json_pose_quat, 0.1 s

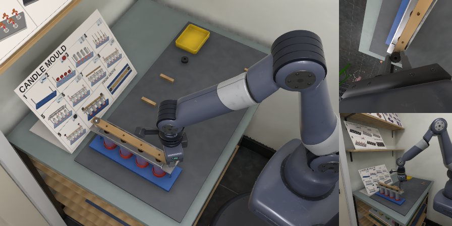R 409 229 159, -1 0 -100, 77 -64 -1, 28. Base. Camera 102 642 1166, 34 -44 -83, -79 -62 1
{"arm": {"position": [0.409, 0.229, 0.159], "rotation": [0.003, -0.907, -0.422, 0.002], "gripper": 0.028}, "base": [0.000, 0.000, 0.000]}

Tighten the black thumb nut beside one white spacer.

{"arm": {"position": [0.409, 0.229, 0.160], "rotation": [0.003, -0.906, -0.422, 0.002], "gripper": 0.038}}
